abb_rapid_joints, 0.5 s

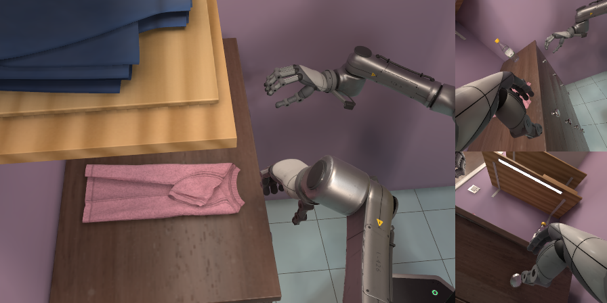R joints -16 20 28 101 123 -43 -86, 503 -452 125, 83 32 -45, 46 5 88, 48, tips 13 19 134, 25 82 135, 6 83 135, -11 84 132. L joints 65 49 -72 136 48 -63 42, 496 3 284, 7 2 -100, -47 88 -2, 64, tips 12 -11 134, 25 -91 135, 7 -91 135, -11 -91 132. Torso joints 810. Base. Camera 598 588 1150, 2 -63 -77, -100 -5 1
T_ROB_R: MoveAbsJ [-16.0,19.7,28.4,100.9,123.4,-43.1,-86.0], vmax, fine, tool0;
T_ROB_R: g_MoveTo 47.5;
T_ROB_R: Set_thumb [13.4,18.8,134.1];
T_ROB_R: Set_index [24.7,82.3,135.1];
T_ROB_R: Set_middle [6.5,82.8,135.1];
T_ROB_R: Set_ring [-11.2,83.6,131.7];
T_ROB_L: MoveAbsJ [65.1,48.8,-72.3,135.6,47.7,-62.8,41.7], vmax, fine, tool0;
T_ROB_L: g_MoveTo 63.5;
T_ROB_L: Set_thumb [12.1,-11.1,133.9];
T_ROB_L: Set_index [24.6,-90.8,135.2];
T_ROB_L: Set_middle [6.6,-90.9,135.1];
T_ROB_L: Set_ring [-11.4,-91.2,131.6];
Set_torso [809.7];
Set_base [0.0,0.0,0.0];

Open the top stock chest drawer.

T_ROB_R: MoveAbsJ [-9.2,7.2,38.8,86.9,133.0,-54.4,-99.9], vmax, fine, tool0;
T_ROB_R: g_MoveTo 47.7;
T_ROB_R: Set_thumb [13.1,18.7,134.1];
T_ROB_R: Set_ring [-11.1,83.7,131.7];
T_ROB_L: g_MoveTo 63.4;
T_ROB_L: Set_thumb [12.0,-11.4,133.9];
T_ROB_L: Set_index [24.6,-90.5,135.1];
T_ROB_L: Set_middle [6.6,-91.0,135.3];
T_ROB_L: Set_ring [-10.8,-91.0,131.8];
Set_base [-0.1,0.1,0.0];
